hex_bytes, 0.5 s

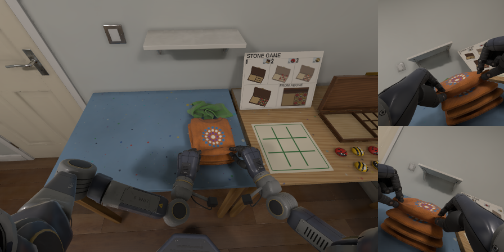R 173 567 339, -42 62 66, -4 -74 67, 0, tips 17 41 125, 16 58 127, 7 45 63, -11 43 56, -22 42 51. L 40 568 330, 33 62 71, 4 74 -67, 0, tips 14 -38 125, 17 -54 126, 6 -45 63, -10 -43 56, -22 -42 51. Base. Camera 1461, 0 77 64, 100 0 0

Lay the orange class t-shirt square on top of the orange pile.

7EE77C8287397EA7BAFFF8008008008008008008008008008008008008008008007ED88E8208C17E0847FFF800800800800800800800800800800800800800800800800800800
